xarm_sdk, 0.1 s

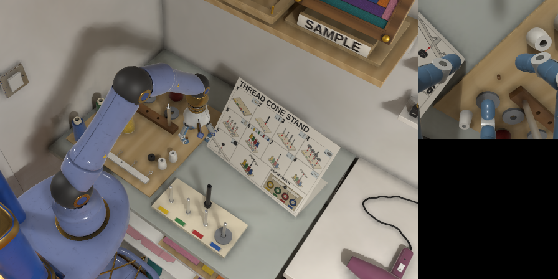R 532 -69 118, 0 0 -100, -25 97 0, 66, tips 0 -41 147, 36 20 146, -36 20 146. Base. Camera -275 -647 1439, 50 32 -80, 59 -81 4
arm.set_servo_cartesian([531.8, -69.2, 118.3, 179.8, -0.1, -165.4])
arm.set_gripper_position(395)
arm.move_thumb(0.0, -41.0, 146.5)
arm.move_index(35.6, 20.4, 146.3)
arm.move_middle(-35.8, 20.2, 146.4)
base.move(0.0, 0.0, 0.0)

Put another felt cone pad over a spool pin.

arm.set_servo_cartesian([568.2, -31.9, 106.4, 180.0, 0.4, -159.5])
arm.set_gripper_position(398)
arm.move_thumb(0.0, -40.8, 146.5)
arm.move_index(36.0, 20.4, 146.4)
arm.move_middle(-35.7, 20.3, 146.5)
